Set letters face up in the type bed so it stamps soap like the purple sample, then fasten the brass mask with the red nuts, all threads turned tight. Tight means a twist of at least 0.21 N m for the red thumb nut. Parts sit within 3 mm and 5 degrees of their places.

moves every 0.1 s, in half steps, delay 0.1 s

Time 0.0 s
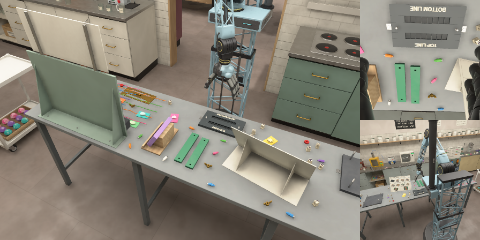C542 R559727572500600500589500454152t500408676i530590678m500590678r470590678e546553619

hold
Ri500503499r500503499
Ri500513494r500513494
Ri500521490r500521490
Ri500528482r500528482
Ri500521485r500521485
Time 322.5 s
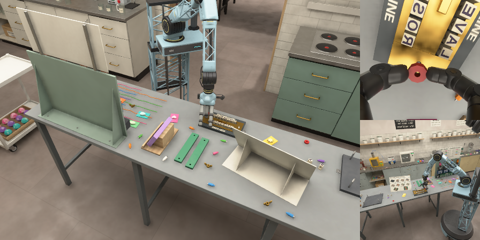C542 R542784585503600499485499401023t500472658i530623658m500518660r470622659e534616647

R502488502
hold
hold
hold
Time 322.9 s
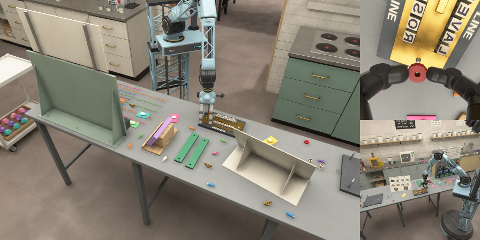C542 R542781585503600499485500401023t500472658i530623658m500518660r470622659e532614648

R500512500500500498500
R498522500
R498524500
R502520500
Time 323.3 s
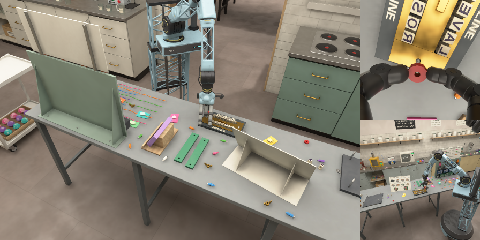C542 R542784585504600499485500401023t500472658i530623658m500518660r470622659e532616646

R502516500
R500512500500502500500
R498510500500510500500
R498508500500522500500
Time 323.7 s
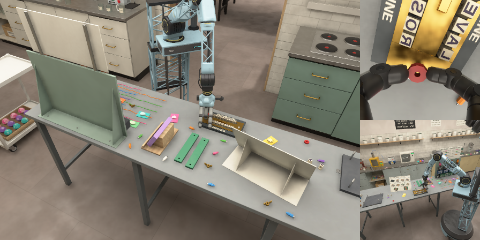C542 R542787585504600500484500401023t500472658i530623658m500518660r470622659e532618644

R500508500500532500500
R500506500500538500500
R498506502500540500500
R498506500500542500500
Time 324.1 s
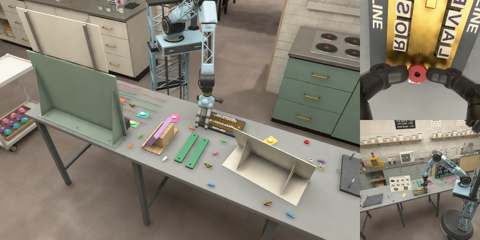C542 R542789585504600499463500407023t500472658i530623658m500518660r470622659e535620644

R498506500500540500500
R498504500498536500500
R500504500498530500500
R500502500500522500500
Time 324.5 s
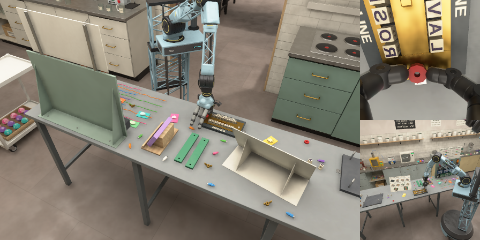C542 R542790585504600498438500422022t500472658i530623658m500518660r470622659e539621645

R500502500500512502500
hold
R500500500500500500500
hold
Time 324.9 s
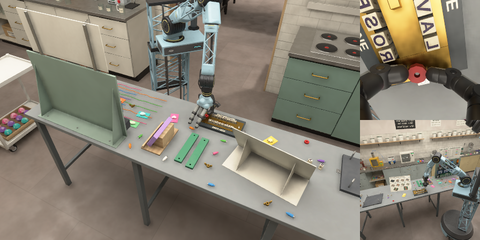C542 R542791585503600497429500429022t500472658i530623658m500518660r470622659e541622646

hold
Rt500502499i500499501m500496498r500501500
Rt500501500i500500501m500498500r500501500
Rt500499500i500501500m500501500r500499500
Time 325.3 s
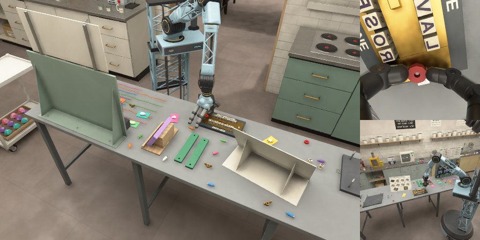C542 R542791585503600497430500429023t500472658i530622658m500518660r470623658e541622646

Ri500500499r500498501
Rt500499500i500501499
Rt500499500i500500499m500501500
Rt500496500m500503500
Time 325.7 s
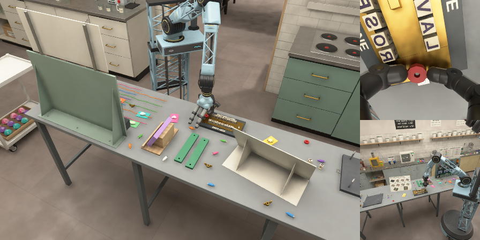C542 R542791585503600497430500429025t500471658i530624657m500520660r470621659e541622646

Rt500492501m500510500r500501499
Rt500492500i500501500m500511500r500502498
Rt500497500m500508500r500503498
Rt500501500i500501500
Rt500503500
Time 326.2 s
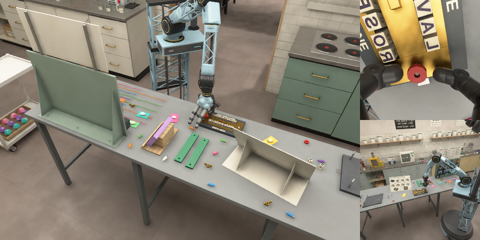C542 R542791585503600497430500429042t500464658i530625657m500529660r470623658e541622646

R500496500
R500486500
R500474500
R500458500
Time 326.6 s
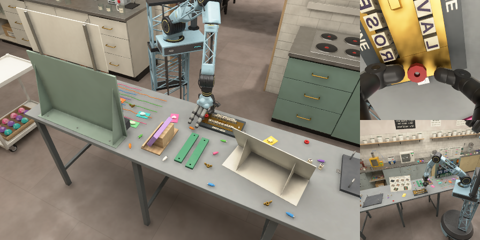C542 R542790585503600497430500429040t500467658i530625657m500530660r470624657e541621647

R500448500
R500452500
R500466500
R500484500
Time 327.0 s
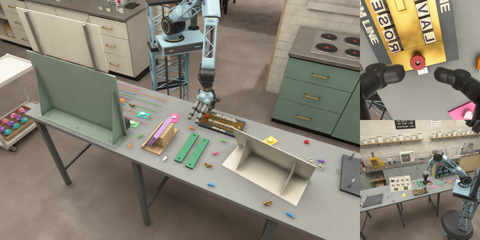C542 R542780585503600497430500429040t500467658i530624657m500530660r470624657e540615652

R500494500
hold
hold
Rt500500501
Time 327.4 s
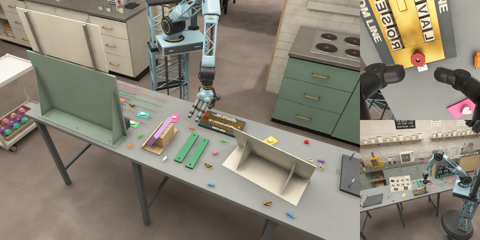C542 R542778585503600497430500429040t500467658i530624657m500530660r470624657e540613654

Rt500494508m500507507
Rt500477518m500526517
Rt500458520m500547519
Rt500449512m500551511
Rt500464504
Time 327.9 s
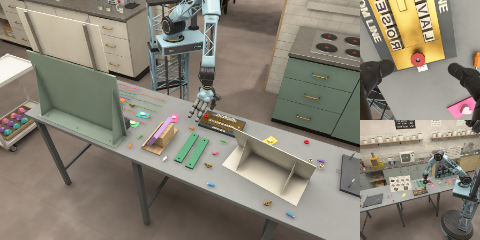C542 R542778585503600497430500429101t500440677i530624657m500565679r470624657e540613654

Rm500517498
Rt500490497
hold
R500500500500498500500t500497498m500499500
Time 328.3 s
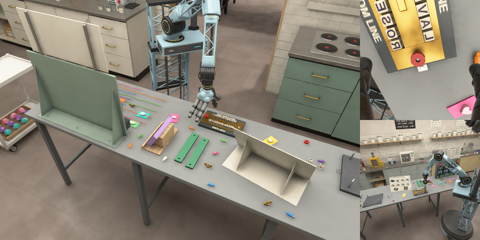C542 R542778585503600497430500429152t500411677i530624657m500590678r470624657e540613654

R500500500500484500500t500503499m500495500
R500500498500466500500t500507499m500492500
R502500498500442500500t500510499m500490499
R502500500500418500500t500510499m500490499
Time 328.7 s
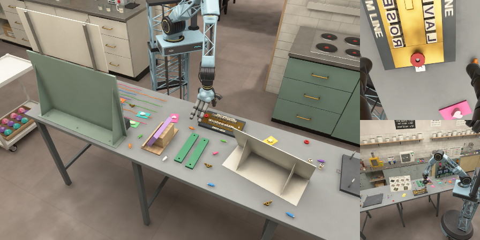C542 R542778585503600497444500417146t500414676i530624657m500584679r470624657e538613653

R504500501500406502500t500509500m500489500e463496482
R502500500500400502500t500508500m500489500
R503500503500400500500t500506500m500489500
R502498502500400500500t500506500m500489500
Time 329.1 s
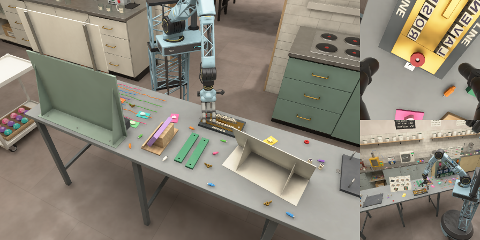C542 R543778585503600500512499401122t500425676i530624657m500570678r470624657e530612649

R502498500500400500500t500507500m500489500
R503500503500400500500t500508500m500488500
R502500502500400500500t500508500m500488500
R499500504498400500500t500509500m500488500
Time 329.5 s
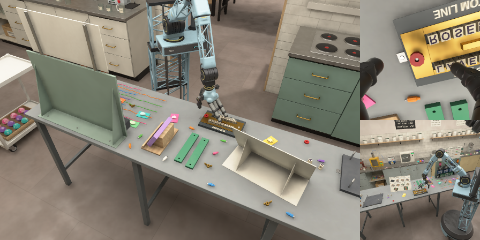C542 R543778586502600501577499436102t500432676i530624657m500557678r470624657e520612645

R499500504498400498500t500509500m500488500e458502485
R499500504500400498500t500509500m500488500
R498500502500400498500t500509500m500488500
R496500501498400498500t500509500m500488500
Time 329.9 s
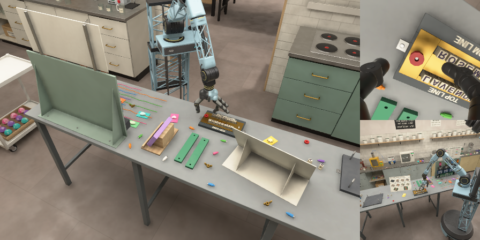C542 R543778586502600502600498507079t500441676i530624657m500543678r470624657e511612641

R498500502498400498500t500509500m500488500
R498500502500400498500t500510500m500489500
R498500500500400498500t500511500m500495500
R496500499500402498500t500512500m500496500
